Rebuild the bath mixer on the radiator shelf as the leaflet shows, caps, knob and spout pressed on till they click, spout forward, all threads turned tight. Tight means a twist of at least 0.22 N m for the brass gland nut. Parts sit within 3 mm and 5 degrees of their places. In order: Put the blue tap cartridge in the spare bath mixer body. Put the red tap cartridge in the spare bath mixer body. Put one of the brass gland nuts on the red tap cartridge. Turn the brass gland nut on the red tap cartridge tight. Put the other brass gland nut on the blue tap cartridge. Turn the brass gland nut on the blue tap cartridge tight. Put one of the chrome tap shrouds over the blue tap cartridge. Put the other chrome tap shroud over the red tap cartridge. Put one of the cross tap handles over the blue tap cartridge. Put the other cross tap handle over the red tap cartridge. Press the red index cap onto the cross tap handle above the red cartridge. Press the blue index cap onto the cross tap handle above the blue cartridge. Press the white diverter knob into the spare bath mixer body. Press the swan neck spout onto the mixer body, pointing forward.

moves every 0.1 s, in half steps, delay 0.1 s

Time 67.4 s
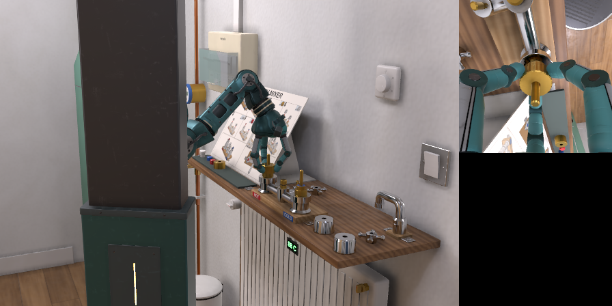C514 R528605627500600501405500532032t500476652i521512652m477513652e466581598

Ri468483480m532481479
Ri468483480m532481479
Ri468483480m532481479
R500500500i468483480m532481479
Ri468483480m532481479
Ri468483480m532481479
Ri468483480m532481479
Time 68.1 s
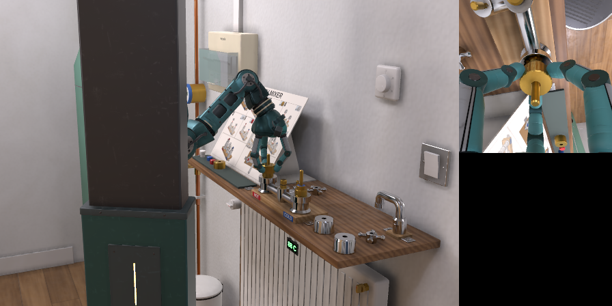C514 R528605627500600501405500532032t500476652i521512652m477513652e466581598

Ri468483480m532481479
Rt500515494i481490491m519488491
R500504500t500501500i498499500m502499500
Rt500499500i501500500m499500500
Rt500499500i501500500m499501500
R500504500499502502500t500499499i501501499m499501499
Rt500498499i502501499m499501499
Rt500491500i507504500m493504500
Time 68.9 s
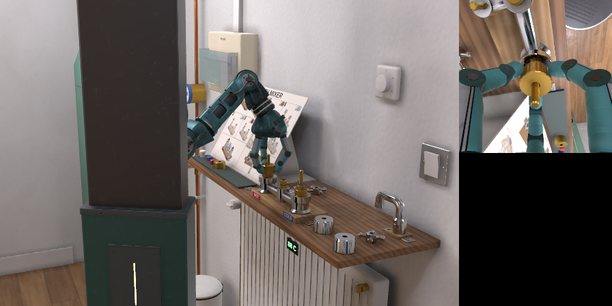C514 R528605627500600501405500532038t500474653i523513652m475514652e466581598

Rt500490500i508505500m492505500
Rt500493500m495503500
R500500500i503502500m499501500
R487500489
R458502464498498499500
